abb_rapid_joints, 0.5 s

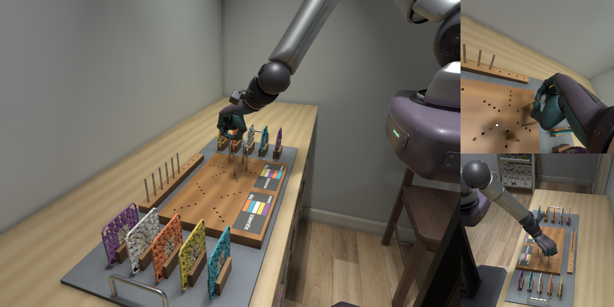R joints 47 56 39 117 38 -41 -51, 531 -121 110, 9 -4 -100, 90 -42 10, 0, tips 18 37 105, 20 52 107, 7 45 62, -10 42 56, -22 41 51. Torso joints 806. Base. Camera 277 588 421, 30 -85 -43, -94 -34 0
MoveAbsJ [46.6,56.1,38.7,117.2,38.0,-40.6,-51.4], vmax, fine, tool0;
g_MoveTo 0.0;
Set_thumb [17.8,36.8,105.5];
Set_index [19.6,52.5,107.5];
Set_middle [6.8,44.8,62.5];
Set_ring [-10.1,42.4,55.9];
Set_little [-21.7,41.5,51.4];
Set_torso [806.0];
Set_base [0.0,0.0,0.0];

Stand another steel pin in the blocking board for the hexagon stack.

MoveAbsJ [46.8,57.1,38.0,116.2,37.2,-40.1,-51.6], vmax, fine, tool0;
g_MoveTo 0.4;
Set_thumb [18.5,40.2,103.5];
Set_index [20.0,49.8,105.8];
Set_middle [6.8,44.8,62.4];
Set_ring [-10.5,42.1,56.1];
Set_little [-21.0,40.6,52.2];
Set_base [-0.1,0.1,0.0];
